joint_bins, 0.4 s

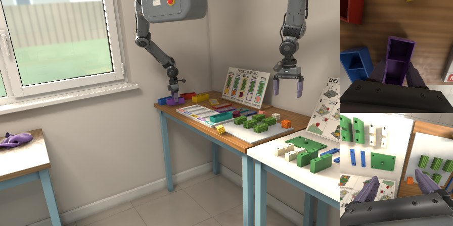R joints 0 101 -72 115 -19 -13 98, 133 -526 1042, 0 0 -100, 0 100 0, 94. L joints 23 41 -57 54 -46 -23 -132, 377 411 843, 0 0 -100, -52 -86 0, 51. Torso joints 719. Base. Camera -1149 -1015 1400, 68 67 -30, 68 -73 -9

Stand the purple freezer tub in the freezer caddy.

128 128 128 128 128 128 128 255 98 127 165 184 113 80 237 126 128 128 128 128
